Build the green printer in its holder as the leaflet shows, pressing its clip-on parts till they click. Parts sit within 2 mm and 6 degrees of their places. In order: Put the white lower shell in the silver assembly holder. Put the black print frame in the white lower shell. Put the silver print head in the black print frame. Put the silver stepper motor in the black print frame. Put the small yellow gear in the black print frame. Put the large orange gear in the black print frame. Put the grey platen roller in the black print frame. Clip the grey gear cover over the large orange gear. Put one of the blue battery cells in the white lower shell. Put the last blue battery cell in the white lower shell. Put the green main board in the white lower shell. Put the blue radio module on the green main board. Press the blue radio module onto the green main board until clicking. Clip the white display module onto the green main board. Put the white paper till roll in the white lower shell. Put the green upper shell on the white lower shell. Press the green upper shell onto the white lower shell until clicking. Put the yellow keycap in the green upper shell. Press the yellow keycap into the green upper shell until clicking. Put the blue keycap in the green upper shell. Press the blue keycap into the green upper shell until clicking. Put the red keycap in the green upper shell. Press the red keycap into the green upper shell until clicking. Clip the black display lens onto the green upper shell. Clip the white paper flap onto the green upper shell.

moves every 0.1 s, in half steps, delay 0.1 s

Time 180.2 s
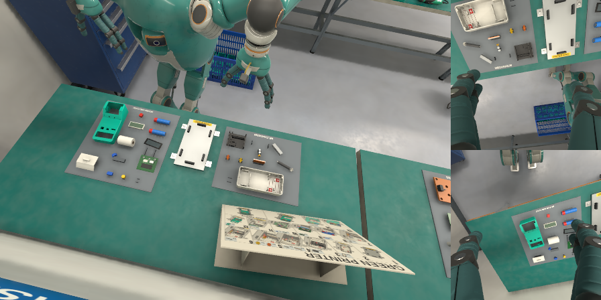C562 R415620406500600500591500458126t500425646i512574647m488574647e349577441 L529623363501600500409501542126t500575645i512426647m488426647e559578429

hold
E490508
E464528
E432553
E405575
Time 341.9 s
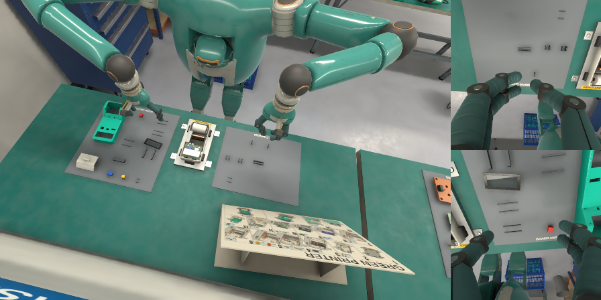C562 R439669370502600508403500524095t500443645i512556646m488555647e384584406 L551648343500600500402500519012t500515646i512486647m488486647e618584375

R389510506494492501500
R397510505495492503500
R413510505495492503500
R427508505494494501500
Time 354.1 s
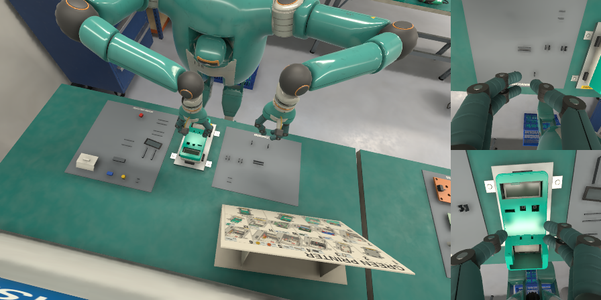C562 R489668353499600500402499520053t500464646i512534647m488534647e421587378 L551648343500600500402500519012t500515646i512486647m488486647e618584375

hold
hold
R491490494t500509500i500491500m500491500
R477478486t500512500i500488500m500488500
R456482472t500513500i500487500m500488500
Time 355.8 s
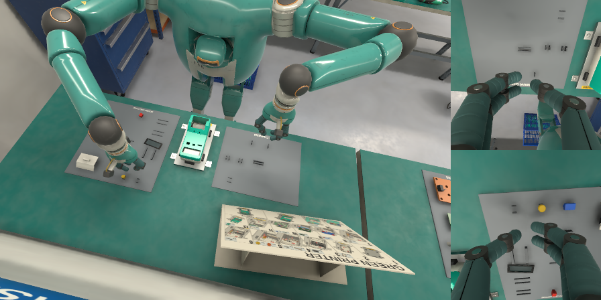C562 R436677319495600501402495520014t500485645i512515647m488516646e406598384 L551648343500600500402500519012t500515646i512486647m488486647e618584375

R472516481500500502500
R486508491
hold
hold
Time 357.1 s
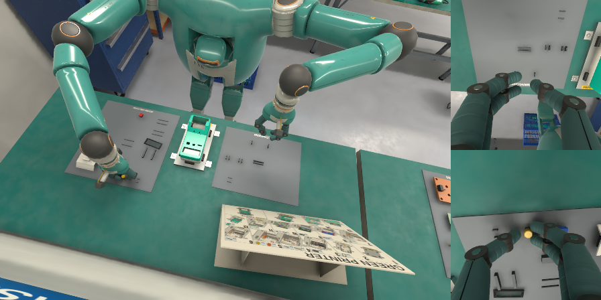C562 R429685315494600500402494520011t500485646i512514647m488513647e408605382 L551648343500600500402500519012t500515646i512486647m488486647e618584375

Rt500506500i500495500m500494500
Rt500505500i500494500m500494500
Rt500502499i500498499m500498499
Rt500504497i500496497m500496497
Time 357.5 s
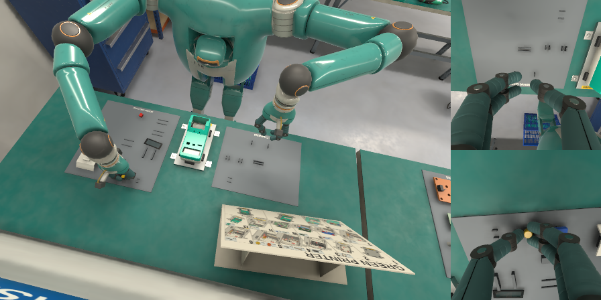C562 R429685315494600500402494520003t500489646i512510648m488509648e408605382 L551648343500600500402500519012t500515646i512486647m488486647e618584375

hold
R500498500t500505498i500495498m500495498
R500494500
R500490500m500497500
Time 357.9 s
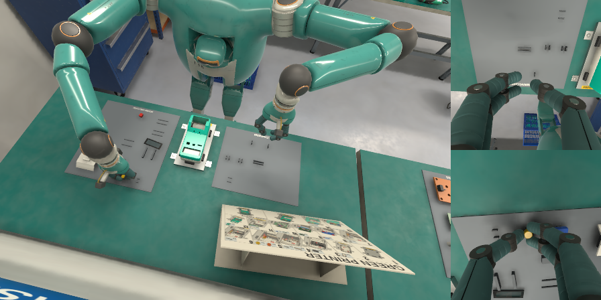C562 R429685315494600500402494520001t500490645i512509646m488507646e408605382 L551648343500600500402500519012t500515646i512486647m488486647e618584375

R500488500
R500486500
R500482500
R500480500
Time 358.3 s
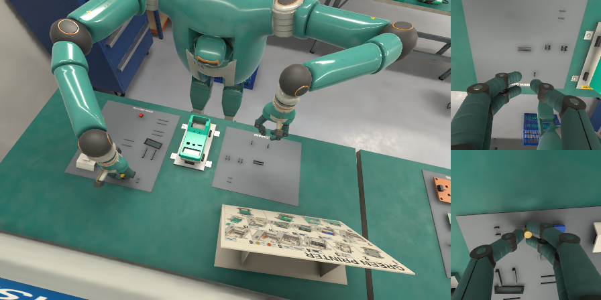C562 R429683315494600500402494520001t500489646i512509647m488507647e407603383 L551648343500600500402500519012t500515646i512486647m488486647e618584375

R500480500
R500488500
hold
hold
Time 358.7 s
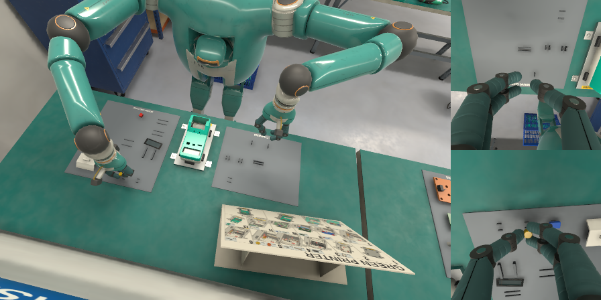C562 R429679315494600500402494520001t500489646i512509647m488507647e407601383 L551648343500600500402500519012t500515646i512486647m488486647e618584375

R518494509
R536486517
R552480526500500498500
R566476534
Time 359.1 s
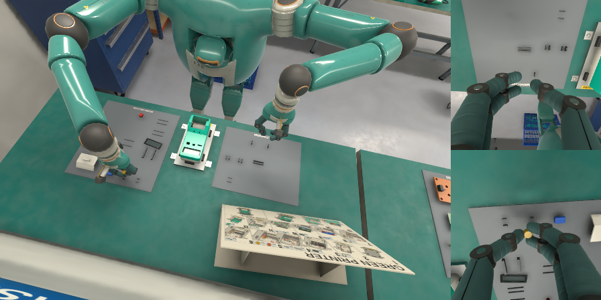C562 R433677317494600500402494520001t500489646i512509647m488507647e406600383 L551648343500600500402500519012t500515646i512486647m488486647e618584375

R580470541502500498500
R591466545501500496500
R595466548
R594466548499500496500e525468493
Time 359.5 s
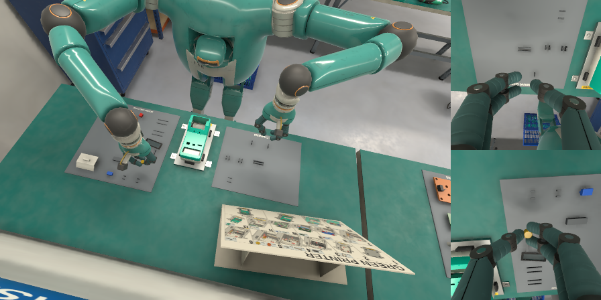C562 R450671325496600500402496520001t500489646i512509647m488507647e407594383 L551648343500600500402500519012t500515646i512486647m488486647e618584375

R595470548
R597476548501500496500
R593488546
R586496542500500498500
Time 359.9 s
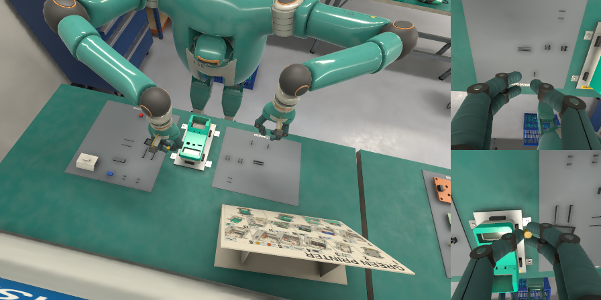C562 R472665336499600500402499520001t500489646i512509647m488507647e414588381 L551648343500600500402500519012t500515646i512486647m488486647e618584375

R570510535500500498500
R552522526499500496500
R528530515
R507532505
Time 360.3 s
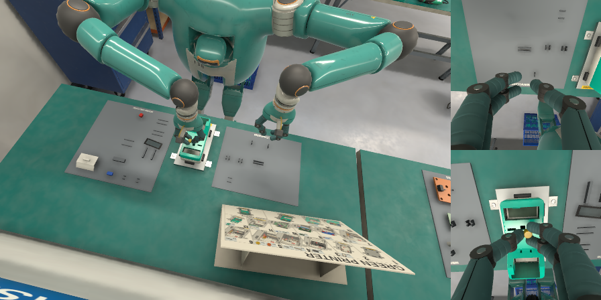C562 R487667344500600499402500520001t500489646i512509647m488507647e422589378 L551648343500600500402500519012t500515646i512486647m488486647e618584375

R500520500
R500506498
hold
R500500500
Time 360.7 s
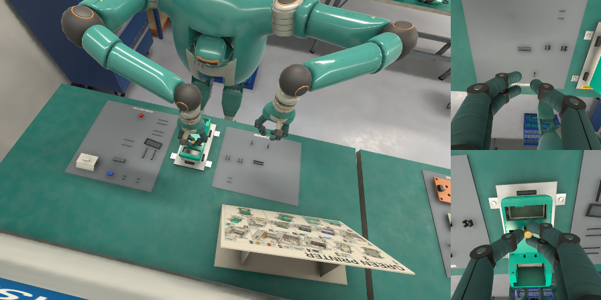C562 R489671345501600499402501520001t500489646i512509647m488507647e423591377 L551648343500600500402500519012t500515646i512486647m488486647e618584375

hold
R500502500
R500502500500500502500
R500504500
R500504500
R500508500i500496499m500496498
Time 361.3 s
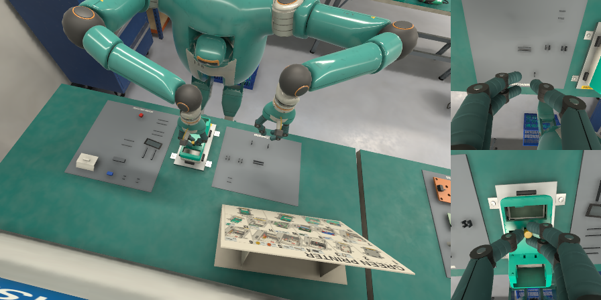C562 R489671345500600499402500520001t500489646i512509647m488507647e423592377 L551648343500600500402500519012t500515646i512486647m488486647e618584375

R500510500
hold
R500502500
hold
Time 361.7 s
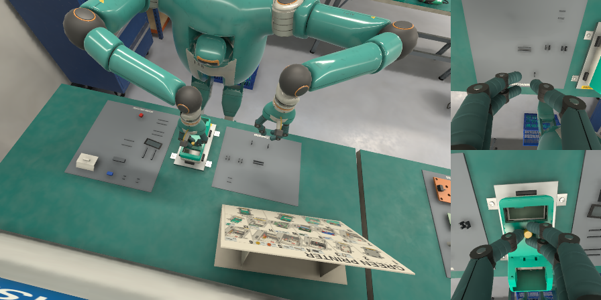C562 R488673345500600499402500520001t500489646i512509647m488506647e424592377 L551648343500600500402500519012t500515646i512486647m488486647e618584375

hold
Rt500502499i500498499m500499499
R500500500t500500501i500499500m500499500
R500496500t500498500i500502500m500501500
R500492500t500497500i500503500m500503500
R500486500t500496500i500504500m500504500
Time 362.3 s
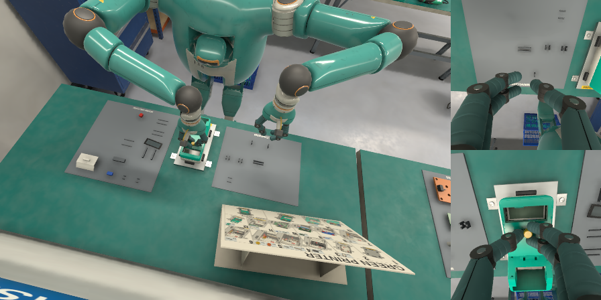C562 R488673345500600499402500520003t500488646i512510647m488507647e423592377 L551648343500600500402500519012t500515646i512486647m488486647e618584375

R500484500t500495500i500506500m500509500
R500484500t500497500m500509500
R500488500i500504500m500508500
R500494500i500502499m500506500
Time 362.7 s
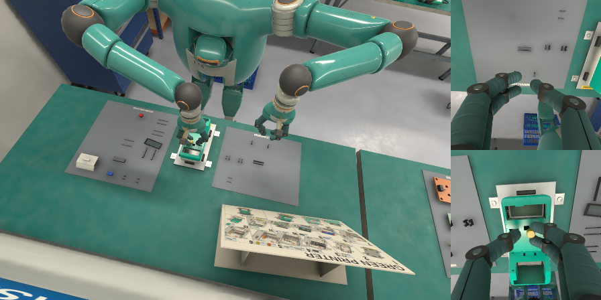C562 R488669345500600499402500520014t500484646i512516647m488514647e423591377 L551648343500600500402500519012t500515646i512486647m488486647e618584375

R500498500
Rm500501500
Ri500499500m500499500
Rm500497500
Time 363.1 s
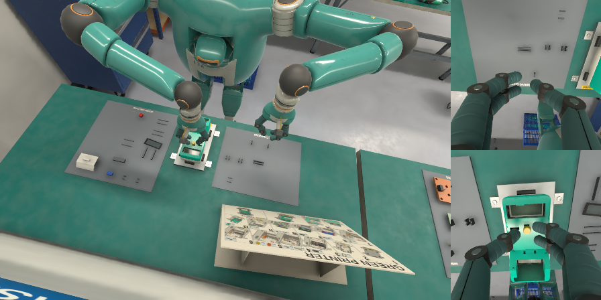C562 R489669345500600499402500520018t500483646i512517646m488519647e423590377 L551648343500600500402500519012t500515646i512486647m488486647e618584375

R498500500i500498500m500497500
R482504504m500497500e489492504
R469508506500500502500
R476510505
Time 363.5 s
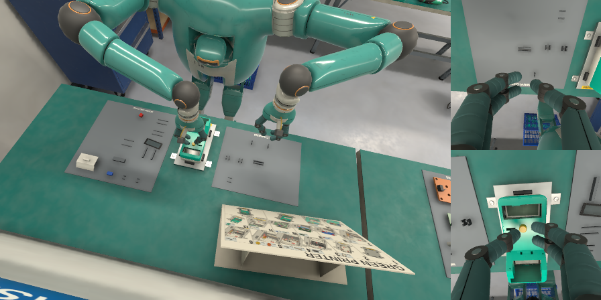C562 R486669345499600499402500520015t500483646i512516646m488516647e422589378 L551648343500600500402500519012t500515646i512486647m488486647e618584375

R492510502
R500512500
R502514500
R500520500t500499500
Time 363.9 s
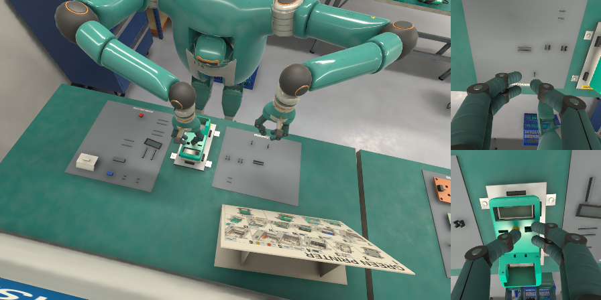C562 R484671345499600499402499520014t500485645i512516646m488515646e420590378 L551648343500600500402500519012t500515646i512486647m488486647e618584375

R498526500
R496530501t500496501
R494530501t500495502
R492532502t500493504
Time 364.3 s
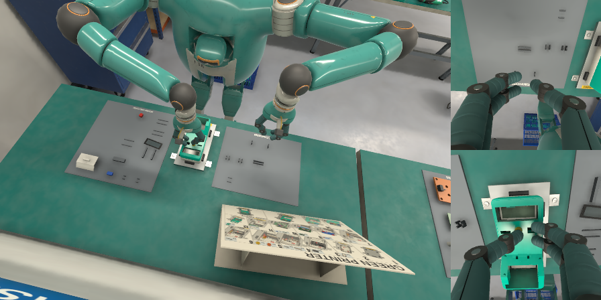C562 R485672345501600499402501520010t500488642i512516646m488515646e420591378 L551648343500600500402500519012t500515646i512486647m488486647e618584375

R490534502t500492505
Rt500490506
R488536502t500489507
Rt500488507
R488534502t500486508
R488524502t500485508
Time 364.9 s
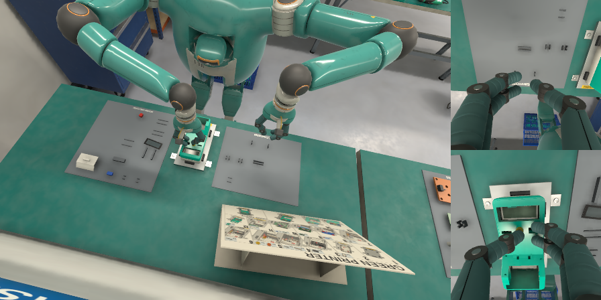C562 R485672345502600498402502520009t500489642i512516646m488515646e420591378 L551648343500600500402500519012t500515646i512486647m488486647e618584375

R490514502t500484508
R492506502t500484506
R496500501
R502494500
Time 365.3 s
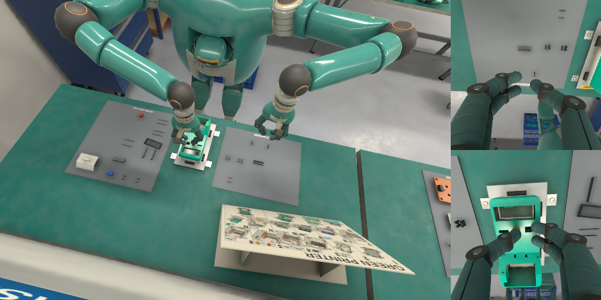C562 R484671346500600499402500520015t500483647i512516646m488515646e419590379 L551649343500600500402500519012t500515646i512486647m488486647e618584375

R504486499
R502478500t500504498
R500476502t500510496
R500486502t500510496
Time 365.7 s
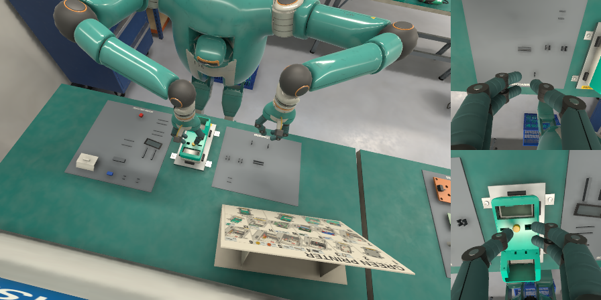C562 R484668345499600500402499520025t500473649i512516646m488515646e420588379 L551648343500600500402500519012t500515646i512486647m488486647e618584375

hold
hold
hold
R484496493t500499500i500501500m500501500
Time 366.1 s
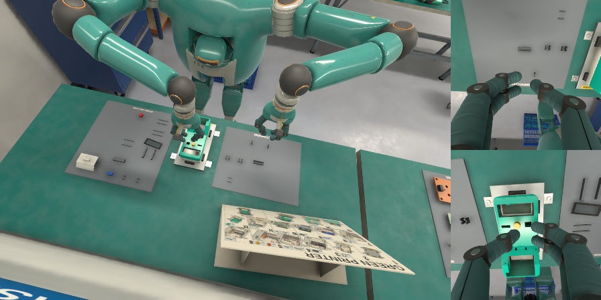C562 R484666346499600500402499520016t500483645i512516646m488515646e419587379 L551648343500600500402500519012t500515646i512486647m488486647e618584375

R467490486500502500500
R445494479500504500500
R425502472500506498500
R409512465500508498500t500501500
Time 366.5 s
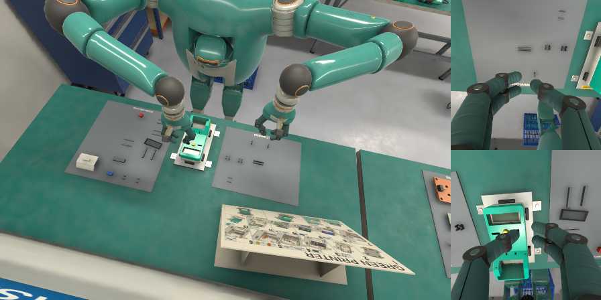C562 R475664342499600499402499522017t500482646i512516646m488516647e415587381 L551648343500600500402500519012t500515646i512486647m488486647e618584375

R400516461500510500500
R396522460500510500500e456512523
R396524460500508498500e460514522
R396526460500508500500e467520519
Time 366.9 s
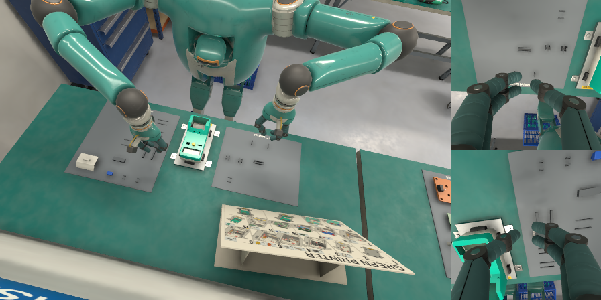C562 R453668333500600499404501529016t500483646i512516646m488516647e404590386 L551648343500600500402500519012t500515646i512486647m488486647e618584375

R398526460500510500500e474522513
R400528461500510500500
R409528465500508500500
R422522469500506500500
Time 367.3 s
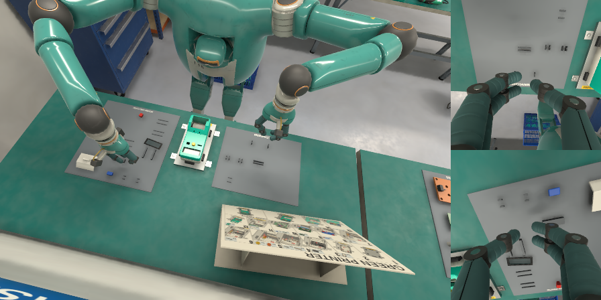C562 R430674325501600500407501536016t500483646i512516646m488516647e397595390 L551648343500600500402500519012t500515646i512486647m488486647e618584375

R436522476500506500500
R451516481
R467512486498504500500
R484506493
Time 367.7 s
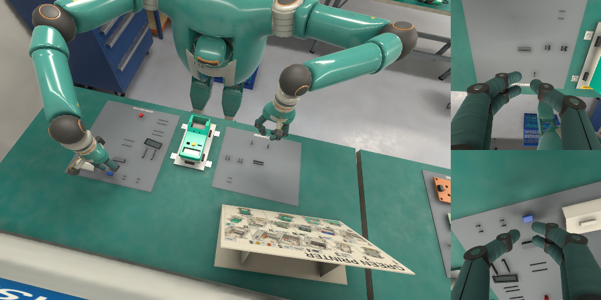C562 R417677320502600500408502539016t500483646i512516646m488516647e396599390 L551648343500600500402500519012t500515646i512486647m488486647e618584375

R496504499500500500500
hold
hold
R500514500
R500526500500498500500
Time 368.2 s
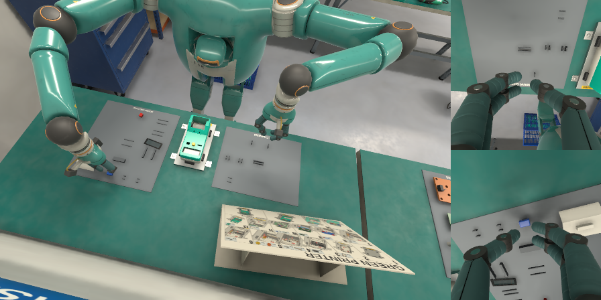C562 R416678319502600500408502539016t500483646i512516646m488516647e396600390 L551648343500600500402500519012t500515646i512486647m488486647e618584375

R500526500
R500518500t500504500i500497500m500496500
R500510502t500505500i500496500m500495500
Rt500505500m500495500
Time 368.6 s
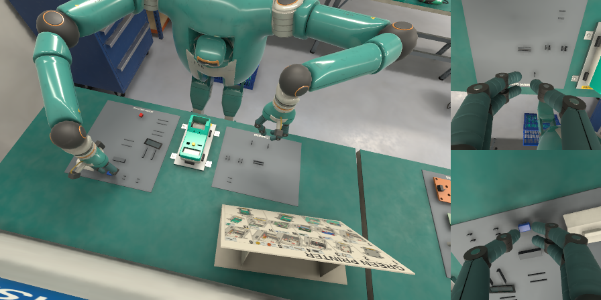C562 R416683319502600500408502539015t500484646i512516646m488516647e397603389 L551648343500600500402500519012t500515646i512486647m488486647e618584375

Rt500499500i500496500m500495500
Rt500499500i500501500m500495500
Rm500495500
Rm500495500
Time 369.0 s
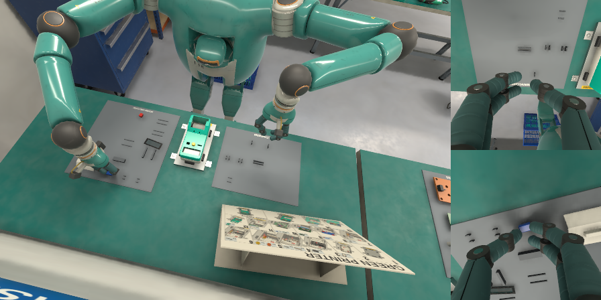C562 R416683319502600500408502539009t500485646i512513647m488510647e397603389 L551648343500600500402500519012t500515646i512486647m488486647e618584375

Rt500503499i500497500m500499499
Rt500506498i500495499m500498498
hold
Rt500505498i500495498m500498499
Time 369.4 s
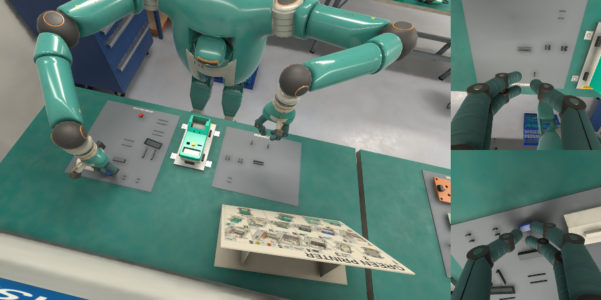C562 R416683319502600500408502539005t500487645i512513647m488506646e397603389 L551648343500600500402500519012t500515646i512486647m488486647e618584375

R500500500i500496499
R500498500
R500492500t500503499i500497499
R500488500i500496499m500499500
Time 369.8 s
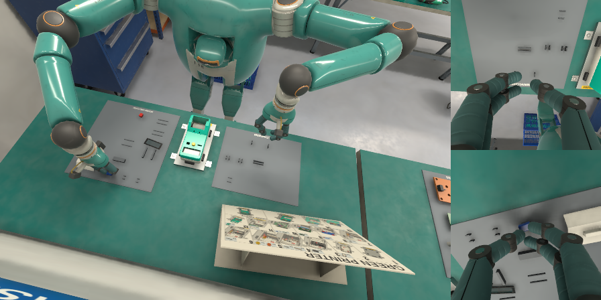C562 R416683319502600500408502539000t500491644i512511646m488504645e397603390 L551648343500600500402500519012t500515646i512486647m488486647e618584375

R500484500t500504499
R500484500m500499500
R500480498
R502480498
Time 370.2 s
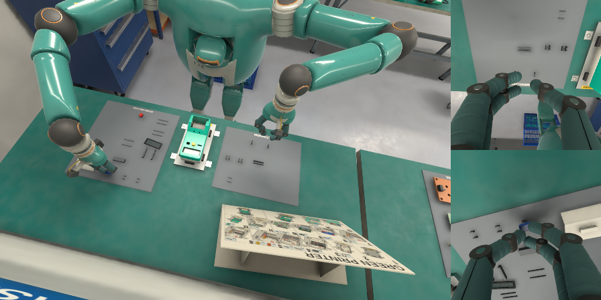C562 R416680319502600500408502539000t500491644i512511646m488503645e396601390 L551648343500600500402500519012t500515646i512486647m488486647e618584375

R502486500
hold
hold
hold
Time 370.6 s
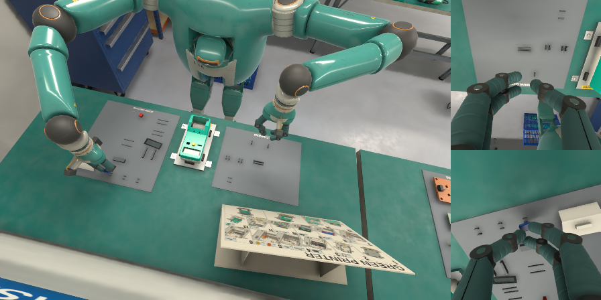C562 R416677319502600499408502539000t500491644i512511647m488503645e396600390 L551648343500600500402500519012t500515646i512486647m488486647e618584375

R518496507
R540488514500500502500
R559482521500502502500i500495498
R577478525500502502500e511470496
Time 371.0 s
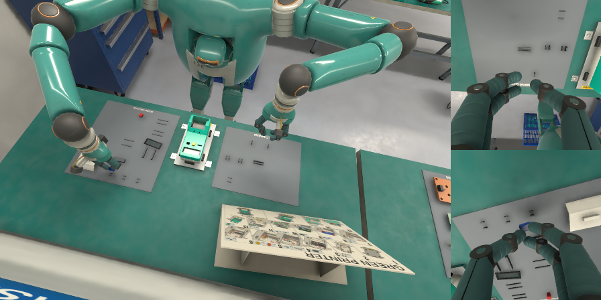C562 R422675321501600500408501539000t500492644i512511647m488503645e396598390 L551648343500600500402500519012t500515646i512486647m488486647e618584375

R592474530500502502500
R603470534500504502500
R605470536502504502500
R605470534502504502500
